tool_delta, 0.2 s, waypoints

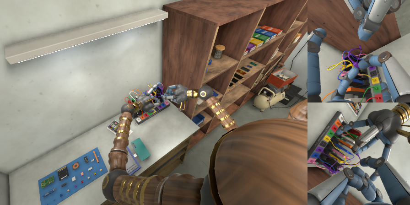R 59 716 717, -80 45 40, -20 -83 53, 0, tips 0 33 117, 18 0 179, 0 -8 151, -18 0 179. L -7 772 746, 59 38 71, 78 -5 -63, 5, tips 0 12 162, 116 0 176, 0 -13 162, -115 0 177. Base. Camera 1020, -2 74 67, 100 3 0

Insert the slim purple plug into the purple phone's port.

R497493529500500500500t500502505i500500500m500487489r501499499 L500500501500500500495t500487489i500500500m500521482r499500500 B501500500
